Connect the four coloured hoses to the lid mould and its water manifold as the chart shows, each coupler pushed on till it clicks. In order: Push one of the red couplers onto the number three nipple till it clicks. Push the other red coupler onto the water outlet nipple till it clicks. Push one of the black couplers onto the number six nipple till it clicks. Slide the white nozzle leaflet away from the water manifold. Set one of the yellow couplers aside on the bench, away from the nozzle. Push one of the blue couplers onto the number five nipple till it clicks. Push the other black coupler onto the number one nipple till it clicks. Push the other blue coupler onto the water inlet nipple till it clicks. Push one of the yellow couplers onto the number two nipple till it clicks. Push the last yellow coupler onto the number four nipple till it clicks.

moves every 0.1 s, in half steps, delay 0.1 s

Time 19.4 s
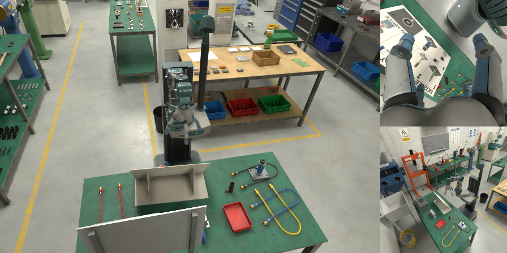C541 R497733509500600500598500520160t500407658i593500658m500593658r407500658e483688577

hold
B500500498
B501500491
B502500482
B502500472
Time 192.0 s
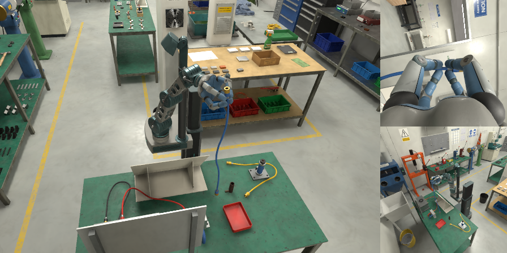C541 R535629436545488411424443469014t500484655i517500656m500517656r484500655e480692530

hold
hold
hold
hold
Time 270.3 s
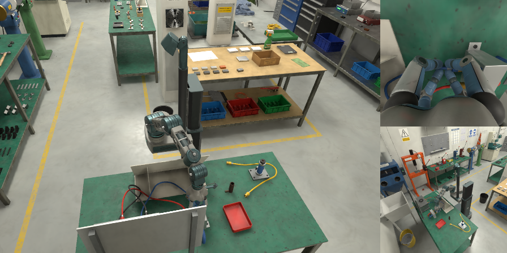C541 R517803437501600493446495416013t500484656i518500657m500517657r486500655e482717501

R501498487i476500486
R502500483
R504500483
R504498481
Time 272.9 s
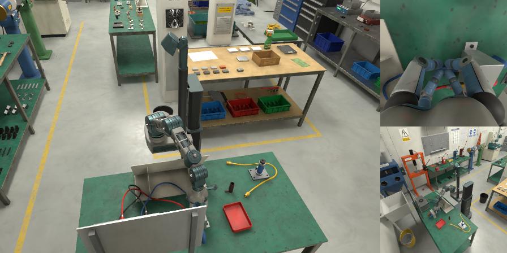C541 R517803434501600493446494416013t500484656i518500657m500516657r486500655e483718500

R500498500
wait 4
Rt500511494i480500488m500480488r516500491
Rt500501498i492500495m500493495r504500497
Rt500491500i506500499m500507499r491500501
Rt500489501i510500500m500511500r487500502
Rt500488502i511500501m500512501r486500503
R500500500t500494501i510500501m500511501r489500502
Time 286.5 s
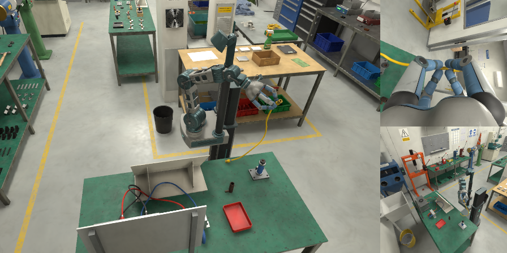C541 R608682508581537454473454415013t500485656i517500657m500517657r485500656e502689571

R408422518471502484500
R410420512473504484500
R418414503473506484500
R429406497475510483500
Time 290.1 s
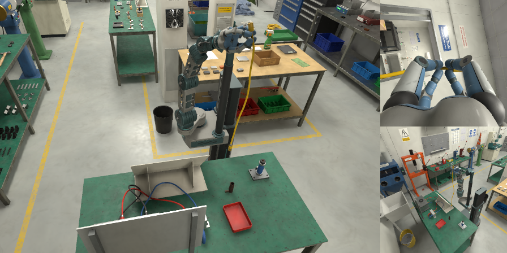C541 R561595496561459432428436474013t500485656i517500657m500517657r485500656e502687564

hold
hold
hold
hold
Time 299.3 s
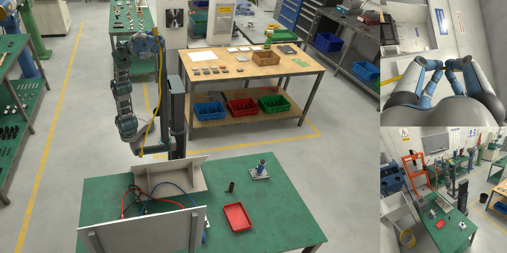C541 R471595476561459433428436474013t500485656i517500657m500517657r484500656e412687544

hold
hold
hold
hold
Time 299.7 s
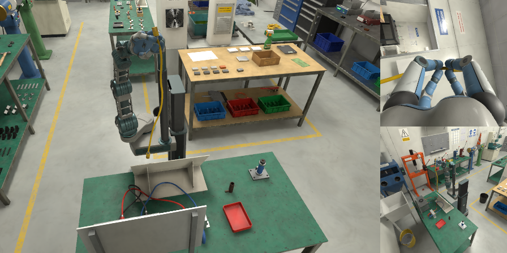C541 R471595476561459433428436474013t500485656i517500657m500517657r484500656e412687544

hold
hold
hold
hold
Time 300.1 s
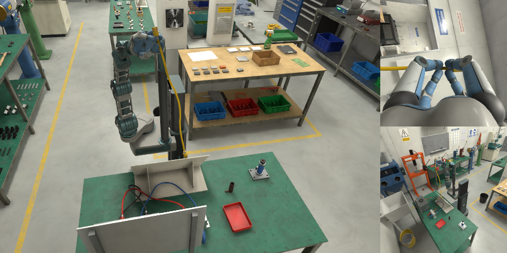C541 R471595476561459433428436474013t500485656i517500657m500517657r484500656e412687544

hold
hold
hold
hold
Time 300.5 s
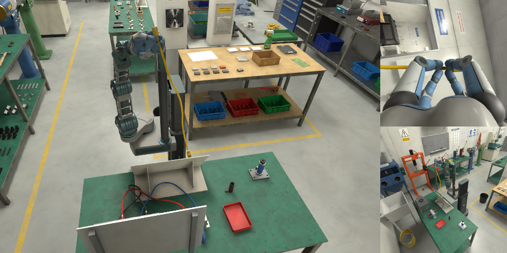C541 R471595476561459433428436474013t500485656i517500657m500517657r484500656e412687544

hold
hold
hold
hold
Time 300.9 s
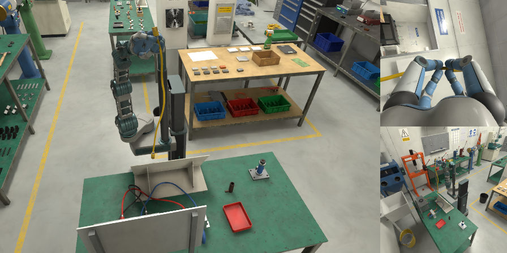C541 R471595476561459433428436474013t500485656i517500657m500517657r484500656e412687544

hold
hold
hold
hold
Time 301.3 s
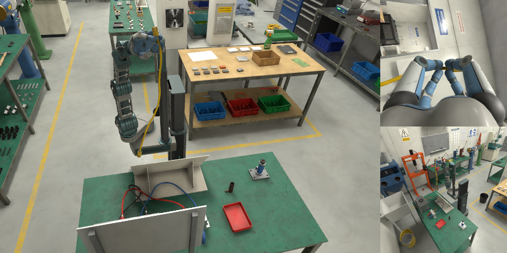C541 R471595476561459433428436474013t500485656i517500657m500517657r484500657e412687544

hold
hold
hold
hold
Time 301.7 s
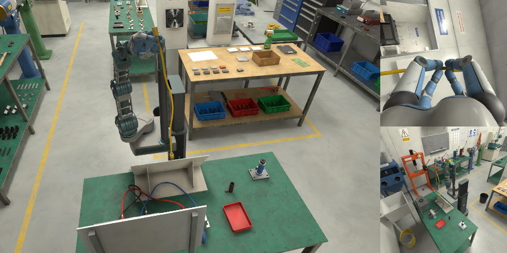C541 R471595476561459433428436474013t500485656i517500657m500517657r484500657e412687544

hold
hold
hold
hold
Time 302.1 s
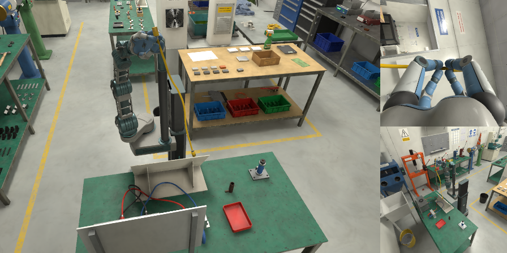C541 R471595476561459433428436474013t500485656i517500657m500517657r484500657e412687544

hold
hold
hold
hold
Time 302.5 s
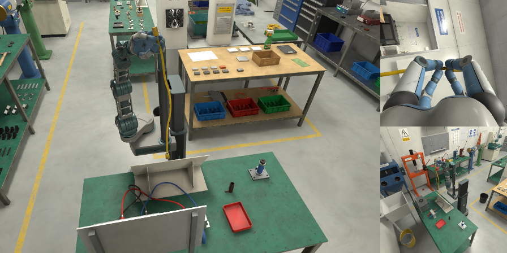C541 R471595476561459433428436474013t500485656i517500657m500517657r484500657e412687544

hold
hold
hold
hold
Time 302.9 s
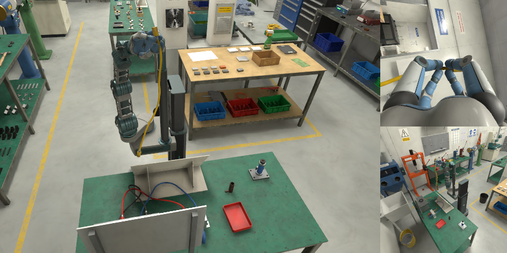C541 R471595476561459433428436474013t500485656i517500657m500517657r484500657e412687544

Rr520500489
hold
hold
hold
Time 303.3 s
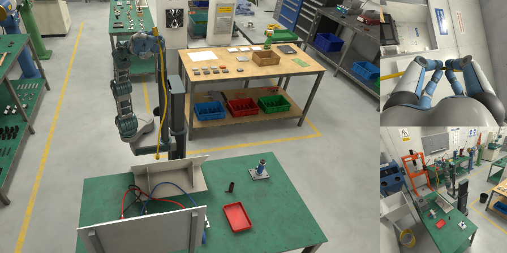C541 R471595476561459433428436474013t500485656i517500657m500517657r484500657e412687544

hold
hold
hold
hold
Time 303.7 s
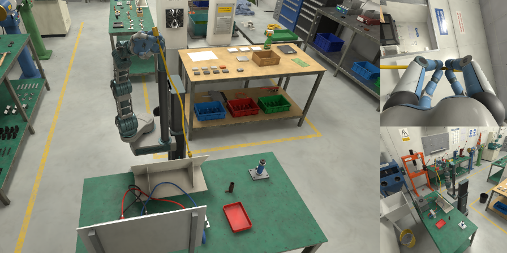C541 R471595476561459433428436474013t500485656i517500657m500517657r484500657e412687544

hold
hold
hold
hold
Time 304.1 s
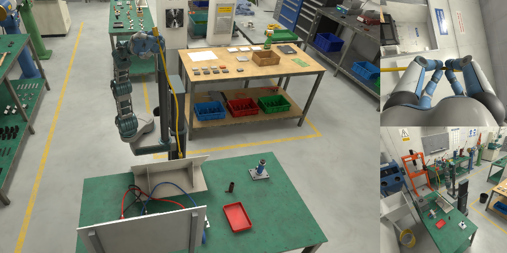C541 R471595476561459433428436474013t500485656i517500657m500517657r484500657e412687544

hold
hold
hold
hold
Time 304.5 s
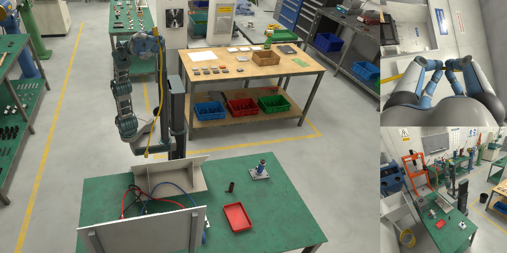C541 R471595476561459433428436474013t500485656i517500657m500517657r484500657e412687544

hold
hold
hold
hold
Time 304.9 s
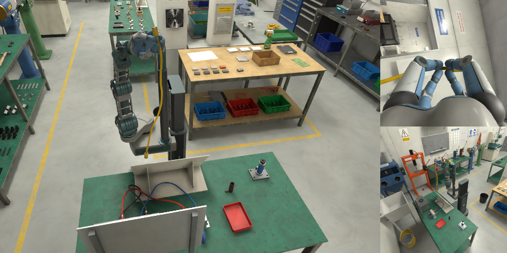C541 R471595476561459433428436474013t500485656i517500657m500517657r484500657e412687544

hold
hold
hold
hold
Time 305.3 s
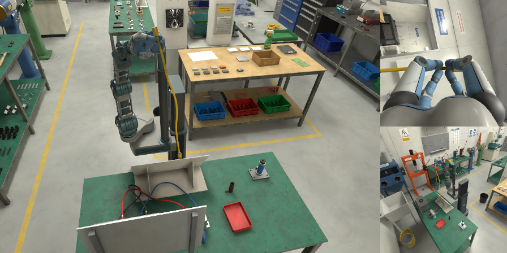C541 R471595476561459433428436474013t500485656i517500657m500517657r484500657e412687544

hold
hold
hold
hold
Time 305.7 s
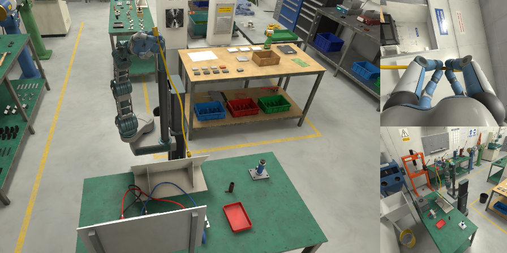C541 R471595476561459433428436474013t500485656i517500657m500517657r484500657e412687544

hold
hold
hold
hold
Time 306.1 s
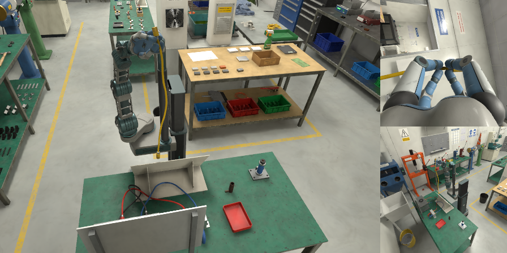C541 R471595476561459433428436474013t500485656i517500657m500517657r484500657e412687544

hold
hold
hold
hold
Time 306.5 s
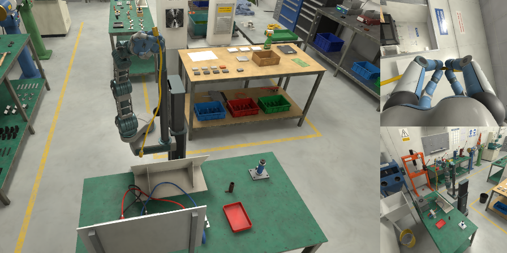C541 R471595476561459433428436474013t500485656i517500657m500517657r484500657e412687544

hold
hold
hold
hold
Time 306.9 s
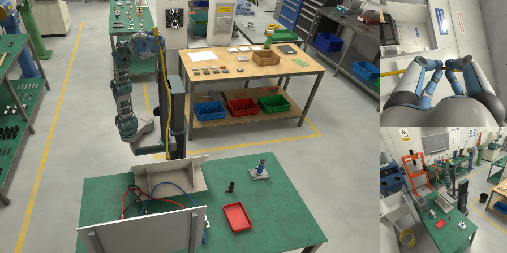C541 R471595476561459433428436474013t500485656i517500657m500517657r484500657e412687544

hold
hold
hold
hold
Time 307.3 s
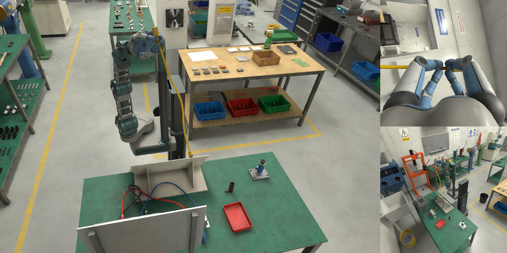C541 R471595476561459433428436474013t500485656i517500657m500517657r484500657e412687544

hold
hold
hold
hold
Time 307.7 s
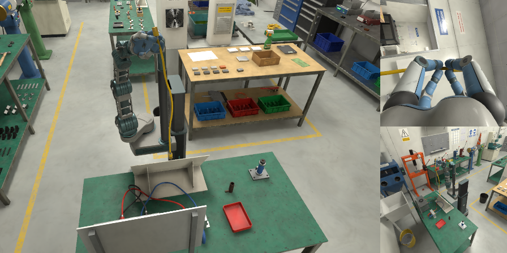C541 R471595476561459433428436474013t500485656i517500657m500517657r484500657e412687544

hold
hold
hold
hold
